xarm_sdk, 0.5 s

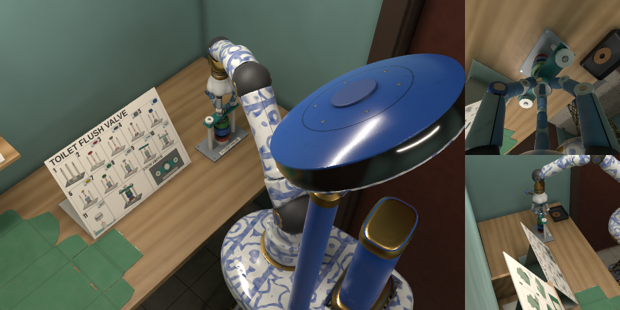R 524 -299 177, 0 0 -100, -100 0 0, 24, tips 0 -20 145, 17 11 145, -18 9 145. Base. Camera -247 678 1472, 37 -50 -78, -80 -60 0
arm.set_servo_cartesian([523.8, -298.6, 176.8, 179.9, -0.2, -89.9])
arm.set_gripper_position(144)
arm.move_thumb(0.0, -20.0, 144.7)
arm.move_index(16.5, 10.9, 144.6)
arm.move_middle(-18.0, 9.3, 144.8)
base.move(0.0, 0.0, 0.0)

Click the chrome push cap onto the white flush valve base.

arm.set_servo_cartesian([524.1, -297.1, 177.5, 179.8, -0.1, -89.8])
arm.set_gripper_position(59)
arm.move_thumb(0.0, -19.1, 144.8)
arm.move_index(15.9, 10.7, 144.9)
arm.move_middle(-16.8, 9.5, 145.0)
